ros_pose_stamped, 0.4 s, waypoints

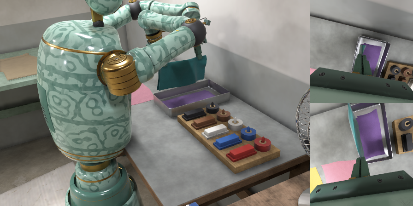R 399 133 190, 26 0 -96, -1 -100 0, 2. L 579 133 185, 18 0 -98, -1 -100 0, 2. Base. Camera -165 -1110 689, 34 83 -45, 91 -41 -8
right_pose: {position: {x: 0.3991, y: 0.1332, z: 0.1895}, orientation: {x: 0.991, y: -0.003, z: 0.132, w: 0.002}}
right_gripper: {position: 0.0022}
left_pose: {position: {x: 0.5792, y: 0.1328, z: 0.1853}, orientation: {x: 0.996, y: -0.003, z: 0.090, w: 0.001}}
left_gripper: {position: 0.0021}
base: {forward: 0.0000, left: 0.0000, turn_left: 0.000}

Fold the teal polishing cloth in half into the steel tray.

right_pose: {position: {x: 0.4006, y: 0.1322, z: 0.1616}, orientation: {x: 0.991, y: -0.003, z: 0.133, w: 0.002}}
right_gripper: {position: 0.0012}
left_pose: {position: {x: 0.5809, y: 0.1314, z: 0.1583}, orientation: {x: 0.996, y: -0.003, z: 0.091, w: 0.001}}
left_gripper: {position: 0.0011}
base: {forward: 0.0000, left: -0.0001, turn_left: 0.000}
